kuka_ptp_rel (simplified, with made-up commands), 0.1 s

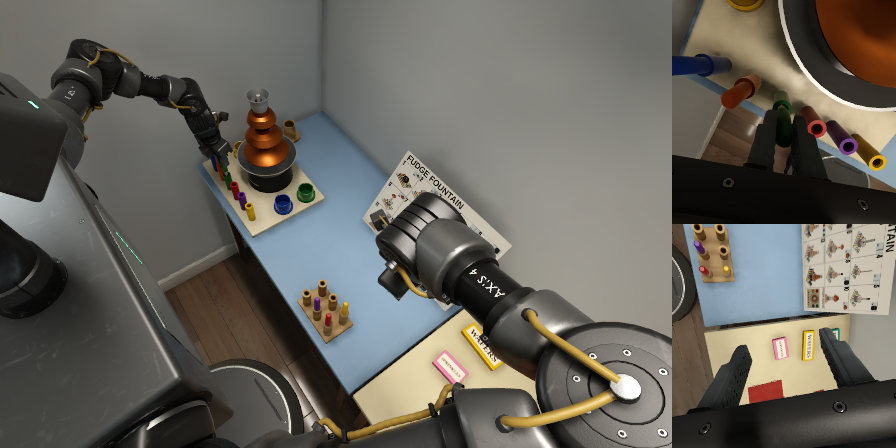R joints 123 29 -119 125 -57 -3 87, 505 -168 1226, 33 13 -94, 93 11 34, 68. L joints 70 64 -110 76 -42 -4 -63, 467 585 900, 15 4 -99, 24 -97 -1, 15. Torso joints 922. Base. Camera 182 -312 1867, 37 41 -83, 78 -63 4

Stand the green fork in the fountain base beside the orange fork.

L: PTP_REL {A1 -0.58, A2 -0.39, A3 -0.02, A4 -0.57, A5 0.56, A6 0.11, A7 -0.04}
L: GRIP(9.0)
